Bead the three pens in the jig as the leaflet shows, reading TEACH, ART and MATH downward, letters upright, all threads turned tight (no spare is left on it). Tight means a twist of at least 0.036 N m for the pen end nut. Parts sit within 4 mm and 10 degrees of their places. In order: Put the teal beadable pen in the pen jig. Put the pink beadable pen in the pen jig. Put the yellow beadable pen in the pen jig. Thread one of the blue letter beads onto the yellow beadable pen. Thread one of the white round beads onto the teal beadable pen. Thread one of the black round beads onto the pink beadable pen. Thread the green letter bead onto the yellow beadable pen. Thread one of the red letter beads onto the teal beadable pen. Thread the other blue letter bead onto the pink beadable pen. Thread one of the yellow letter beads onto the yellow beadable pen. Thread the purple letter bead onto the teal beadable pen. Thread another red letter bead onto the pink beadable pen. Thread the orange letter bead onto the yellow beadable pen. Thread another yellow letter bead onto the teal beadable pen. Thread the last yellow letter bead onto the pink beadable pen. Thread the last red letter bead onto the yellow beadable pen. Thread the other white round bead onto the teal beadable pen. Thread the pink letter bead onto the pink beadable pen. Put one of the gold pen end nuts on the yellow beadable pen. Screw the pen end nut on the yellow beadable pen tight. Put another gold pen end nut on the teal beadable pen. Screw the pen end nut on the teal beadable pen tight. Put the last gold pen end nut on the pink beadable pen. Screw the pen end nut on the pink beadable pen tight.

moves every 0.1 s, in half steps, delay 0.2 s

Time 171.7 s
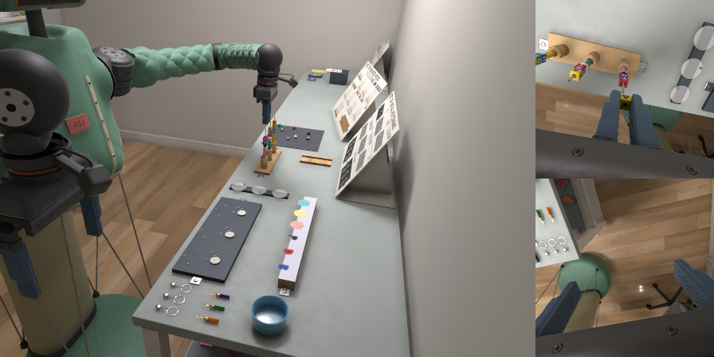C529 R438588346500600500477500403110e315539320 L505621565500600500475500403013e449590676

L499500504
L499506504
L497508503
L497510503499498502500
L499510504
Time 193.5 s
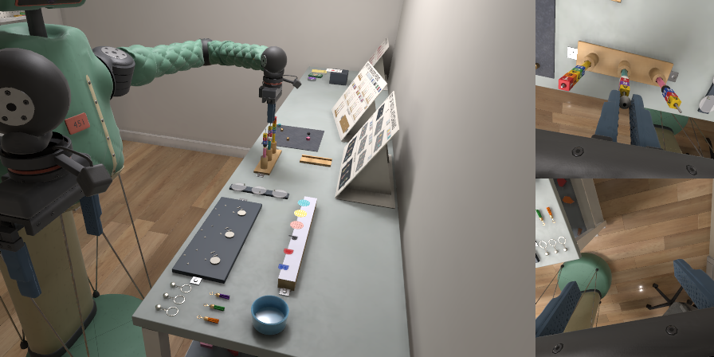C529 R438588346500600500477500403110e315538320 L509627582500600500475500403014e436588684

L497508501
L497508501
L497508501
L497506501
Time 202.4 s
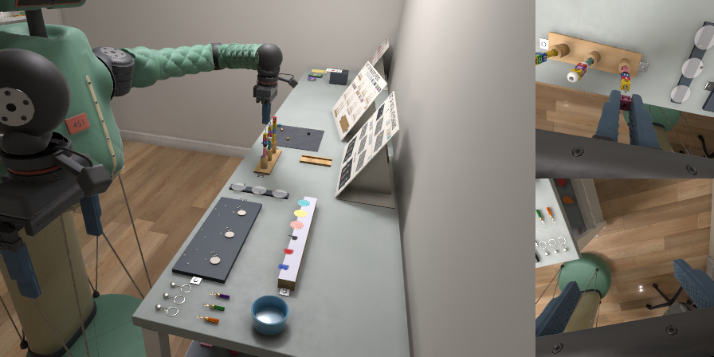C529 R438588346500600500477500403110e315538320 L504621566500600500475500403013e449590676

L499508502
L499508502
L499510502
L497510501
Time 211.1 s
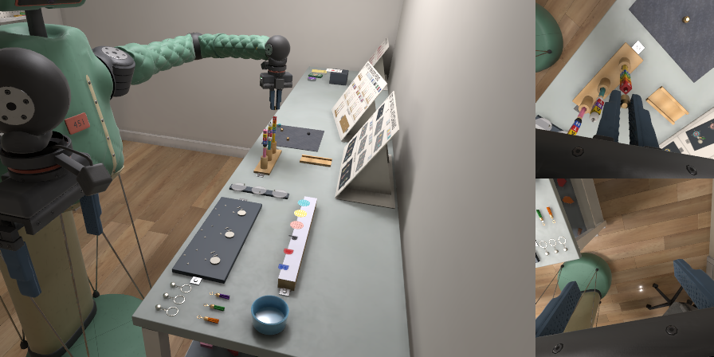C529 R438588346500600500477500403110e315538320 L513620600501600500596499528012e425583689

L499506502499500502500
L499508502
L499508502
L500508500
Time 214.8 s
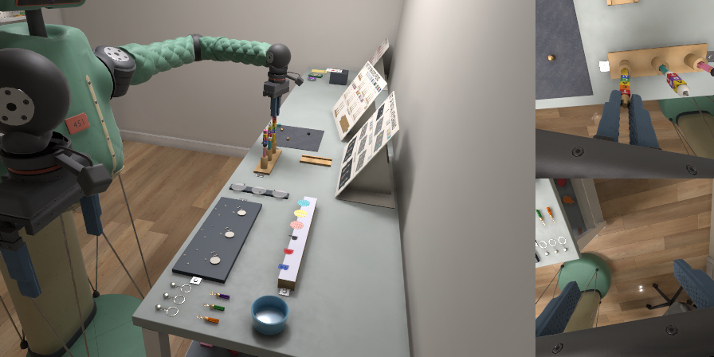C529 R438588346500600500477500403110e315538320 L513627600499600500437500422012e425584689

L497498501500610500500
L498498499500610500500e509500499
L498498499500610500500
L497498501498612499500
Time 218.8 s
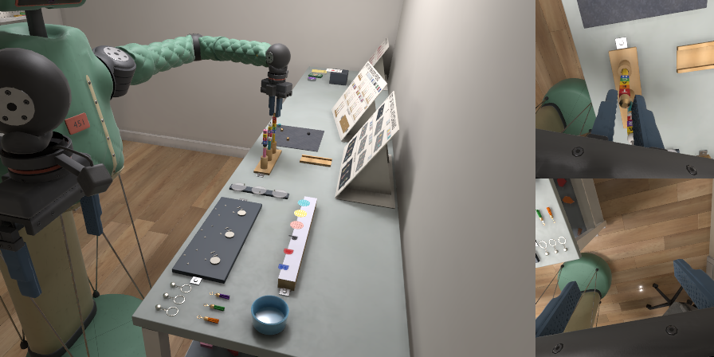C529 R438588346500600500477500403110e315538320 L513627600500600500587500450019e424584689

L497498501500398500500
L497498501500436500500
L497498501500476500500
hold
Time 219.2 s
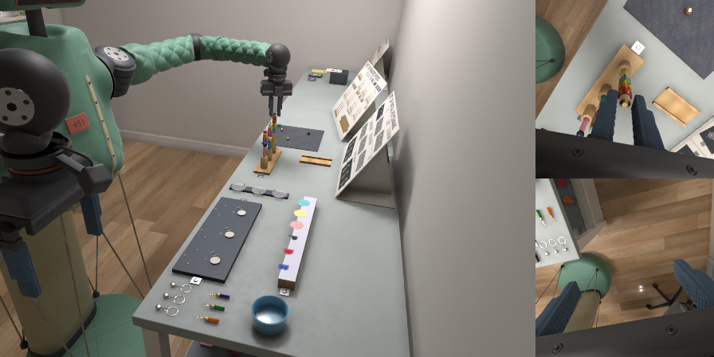C529 R438588346500600500477500403110e315538320 L513627600500600500597500526019e424584689

L500496500
L500496500500500500490
hold
hold
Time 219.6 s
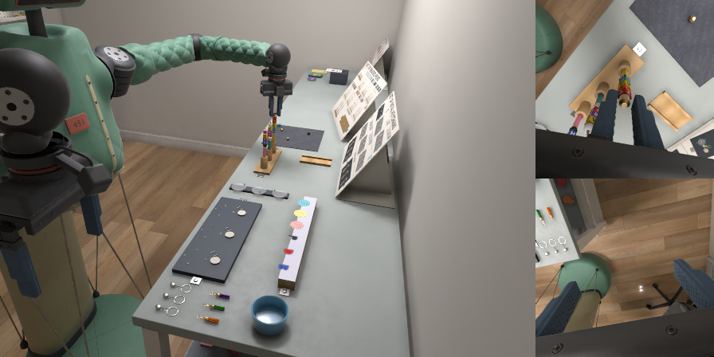C529 R438588346500600500477500403110e315538320 L513627600500600500596500528019e424584689

hold
hold
hold
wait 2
L497498501500508500500
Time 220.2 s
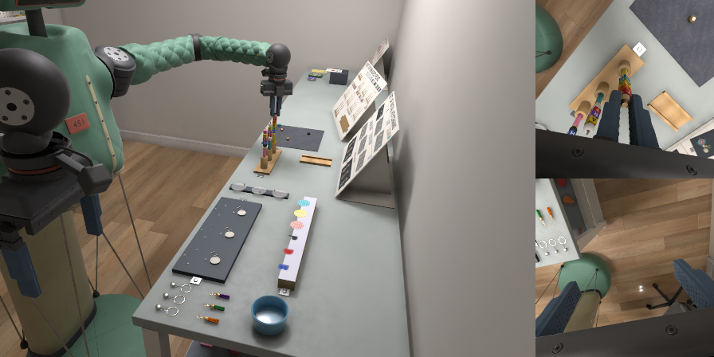C529 R438588346500600500477500403110e315538320 L513627600500600500596500528012e424584689

L497498501500548500497
L498498499500588500504
L498498499500606500500
L497498501500610500500
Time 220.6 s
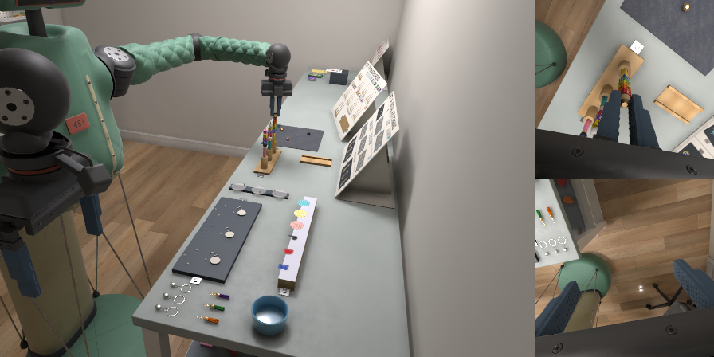C529 R438588346500600500477500403110e315538320 L513627600500600500600500494012e424584689

L497498501500610500500
L497498501500610500500
L498498499500610500500
Re507498498 L498498499500612500500e508498496
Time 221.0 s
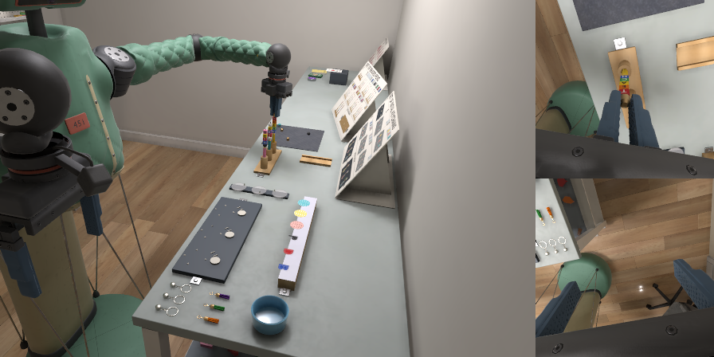C529 R438588346500600500477500403110e315538320 L513627600500600500571500429012e424584689

L497498501500612500500
L497498501498616499500
L497498501498610499500
L497498501500612500500
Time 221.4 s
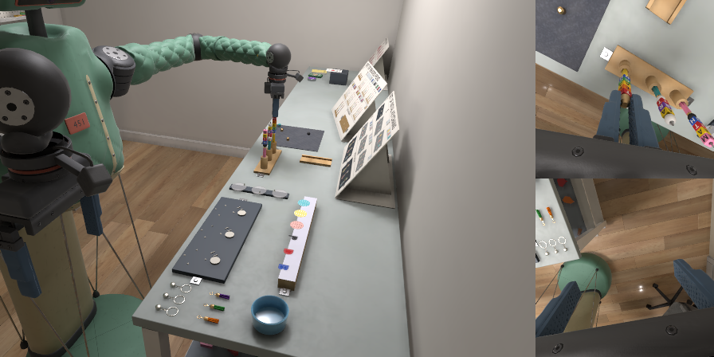C529 R438588346500600500477500403110e315538320 L513627600499600500495500400012e425584689

L497498501500612500500
L498496499500610500500
L498496499500612500500
L498498499498610499500
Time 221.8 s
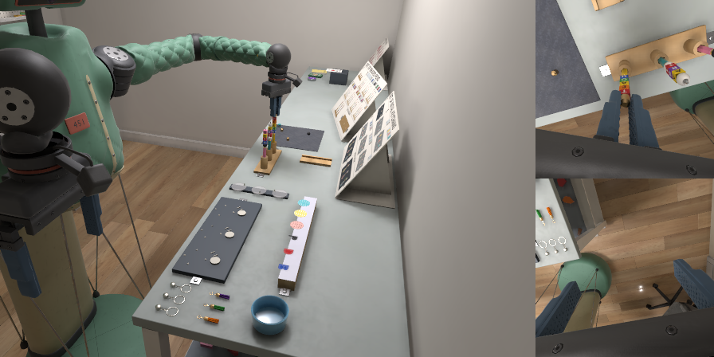C529 R438588346500600500477500403110e315538320 L513627600499600500422499437012e425584689

L497498501498610499500
L497498501500610500500
L498498499500610500500
L498496499500612500500
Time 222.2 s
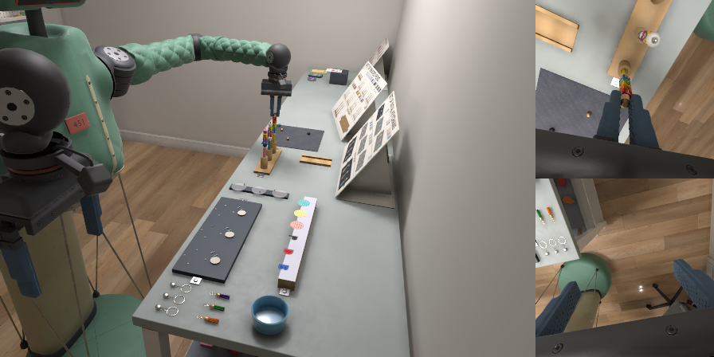C529 R438588346500600500477500403110e315538320 L513627600499600500403499525012e425584689

L497496501498610499500
L497498501498610499500
L497498501500612500500
L498498499500610500500
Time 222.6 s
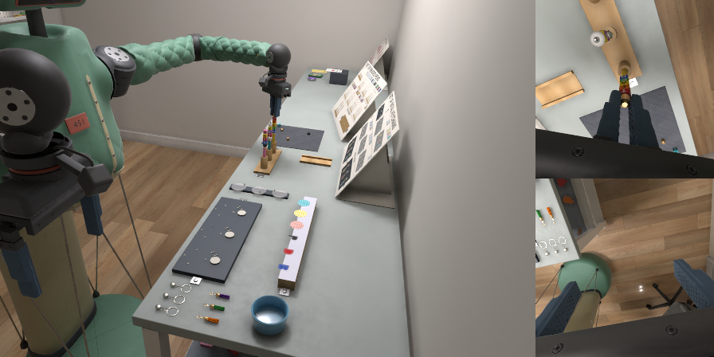C529 R438588346500600500477500403110e315538320 L513627600500600500454500589012e424584689

L498496499500612500500
Re507498498 L498496499500604500510e507498498
L497498501500564500507
hold
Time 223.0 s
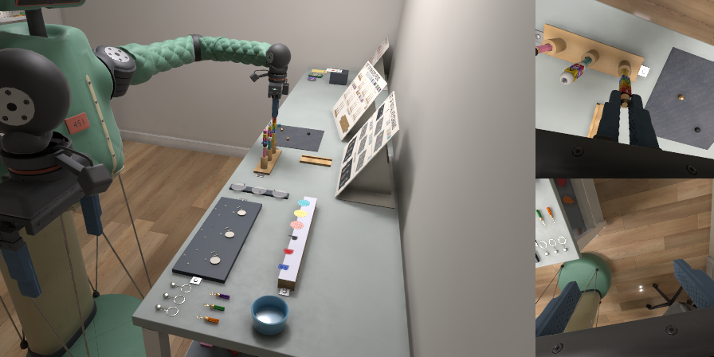C529 R438588346500600500477500403110e315538320 L513627600499600500532500595015e425584689

L497498501500504500500
L498496499500492500500
L498498499500452500500
L498498499500412500500
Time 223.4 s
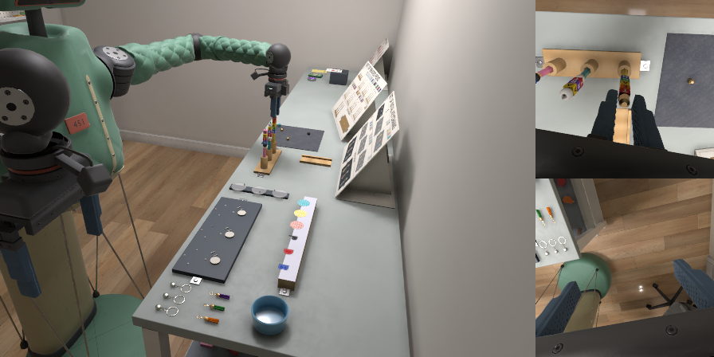C529 R438588346500600500477500403110e315537320 L513627600499600500541500591019e425584689

L497498501500392500500
L497498501500390500500
L497498501500388500500
L498496499501390498500
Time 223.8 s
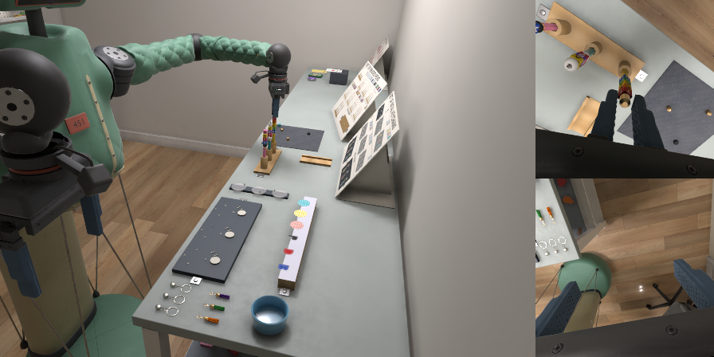C529 R438588346500600500477500403110e315537320 L513627600499600500469500595019e425584689

L498496499501390498500
L497498501500390500500
L497498501500388500500
L497498501500388500500
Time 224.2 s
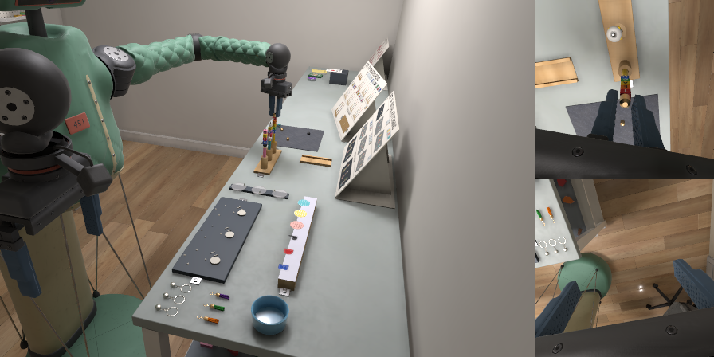C529 R438588346500600500477500403110e315537320 L513627600500600500409500541019e424584689

L498498499500390500500
L500498500500388500500
L498498499500390500500
L497498501500388500500
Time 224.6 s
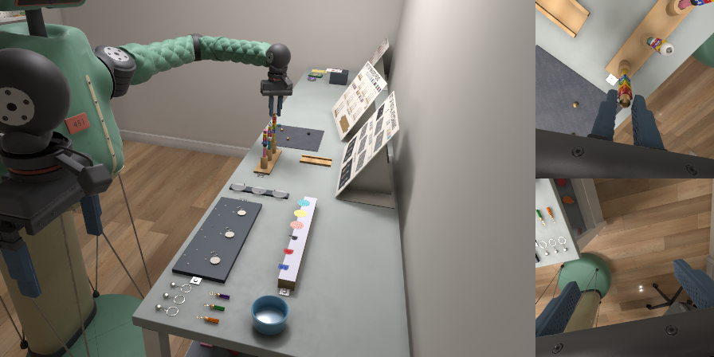C529 R438588346500600500477500403110e315537320 L513627600500600500405500469019e424584689

L497496501500390500500
L497496501500390500500
L498498499500390500500
Re509498499 L498498499502388501500e510498497
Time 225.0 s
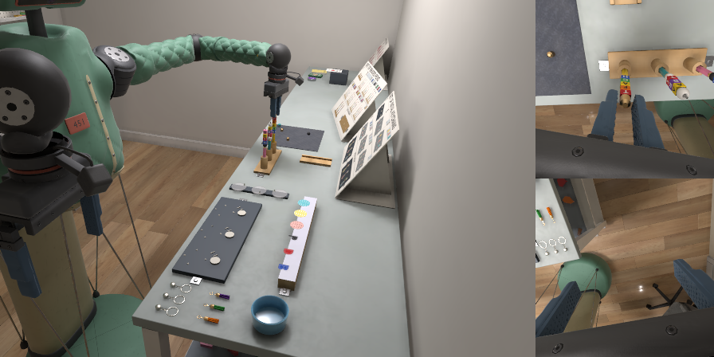C529 R438588346500600500477500403110e315537320 L513627600500600500468499405019e424584689

Re510506495 L497498501502390501500
L497494501500380500500
L498496499500384500500
L498498499502390501500
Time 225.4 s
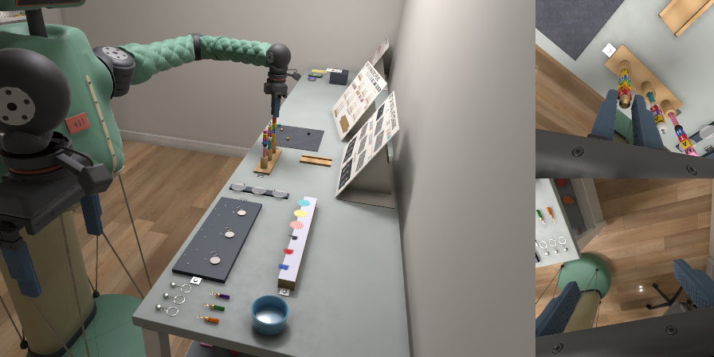C529 R439588346500600500477500403110e315538320 L513627600499600500550500413019e424583689

L497500501502390501500
L497498501500388500500
L497496501500388500500
L497496501500394500500
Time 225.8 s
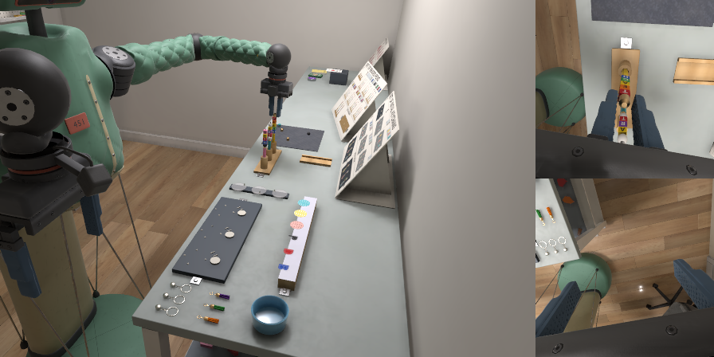C529 R438588346500600500477500403110e315538320 L513627600499600500598501478019e424583689

L498498499500434500500
hold
hold
hold
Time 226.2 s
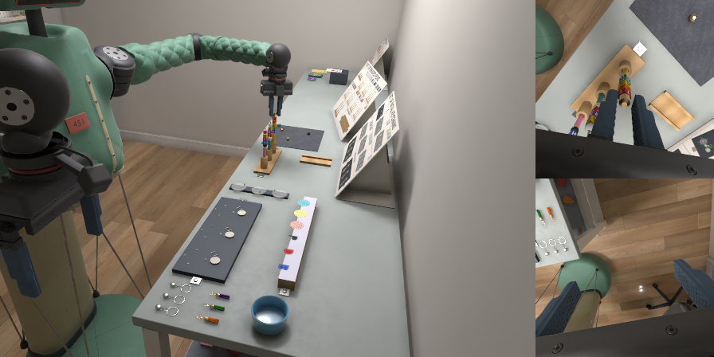C529 R438588346500600500477500403110e315538320 L513627600499600500596501528019e424584689

hold
L497498501
L497498503
hold
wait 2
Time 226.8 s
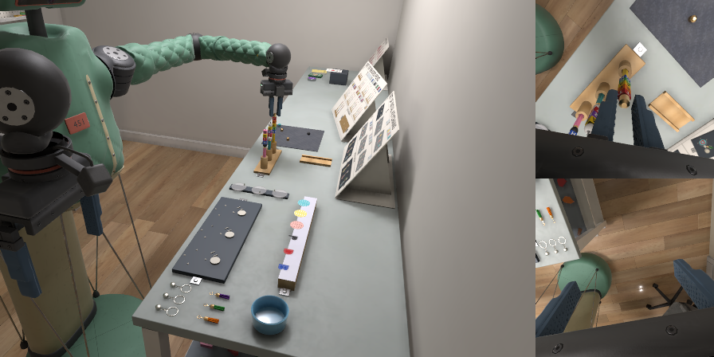C529 R438588346500600500477500403110e315538320 L513627600499600500596501528019e424583689

L498498499500500500490
hold
hold
hold
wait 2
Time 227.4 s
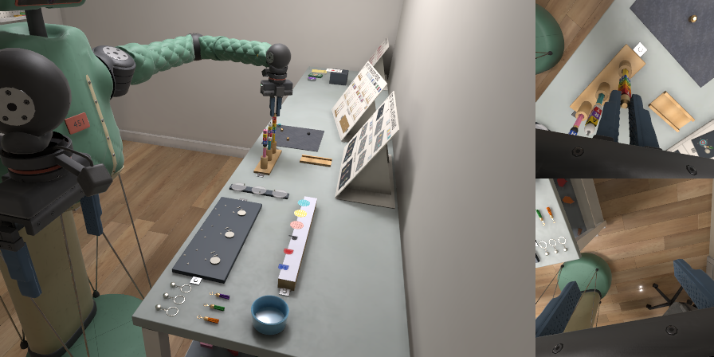C529 R438588346500600500477500403110e315538320 L513627600499600500596501528012e424584689

L497496501501524498497
L497496501501568498504
L497498501500600500500
L497498501500610500500
L498496499500610500500
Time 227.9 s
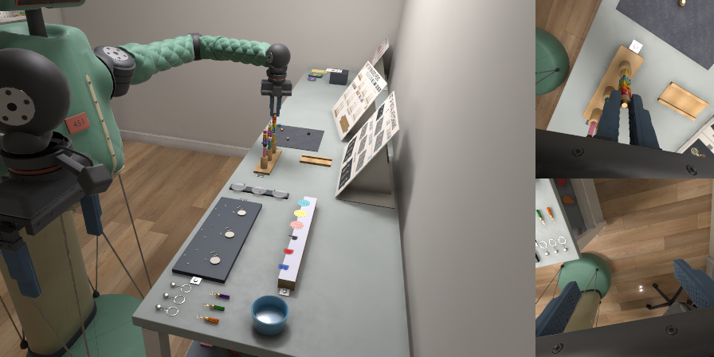C529 R438588346500600500477500403110e315538320 L513627600500600500599500484012e424584689

L498496499500610500500
L497498501500612500500
L497498501500610500500
L497498501500610500500
